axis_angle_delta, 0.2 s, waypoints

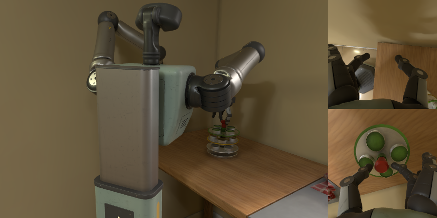R 628 -158 193, -1 0 -100, 77 64 0, 44, tips 0 -33 145, 23 91 138, 0 29 146, -23 92 138. L 497 277 299, 24 44 -87, 87 -49 0, 59, tips 0 40 145, 23 -101 131, 0 -38 147, -23 -102 129. Base. Camera -836 -468 582, 88 41 -22, 42 -91 1

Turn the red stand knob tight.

right position: 0.1 0.0 -0.1; rotation: 0.01 -0.01 1.00 27.1; gripper: 4.5; thumb: 0.0 0.0 0.0; index: 0.0 1.0 -0.7; middle: 0.0 0.1 0.0; ring: 0.0 0.9 -0.7
left position: 0.0 0.0 0.0; rotation: -0.61 0.72 0.32 0.2; gripper: 6.0; thumb: 0.0 0.0 0.1; index: 0.0 -0.3 -0.3; middle: 0.0 0.0 0.0; ring: 0.0 0.0 0.0
base: 0.1 0.0 0.0
